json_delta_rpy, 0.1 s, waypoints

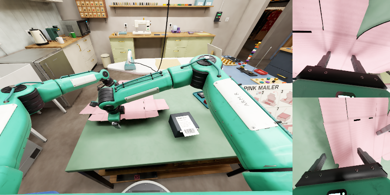R 484 151 66, 30 2 -95, 95 6 30, 105. L 736 189 18, 3 -49 -87, 100 6 0, 68. Base. Head -1 41. Camera 138 0 523, 75 -1 -66, -1 -100 0

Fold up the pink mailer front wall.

{"right": {"position": {"x": -4.2, "y": -0.6, "z": -16.5}, "rotation": {"roll": 1.4, "pitch": -19.3, "yaw": 0.2}}, "left": {"position": {"x": -2.2, "y": -0.4, "z": -11.1}, "rotation": {"roll": 0.0, "pitch": 0.7, "yaw": 0.1}, "grip": 0.63}, "base": {"forward": 0.4, "left": 0.2, "turn_left": 0.0}}
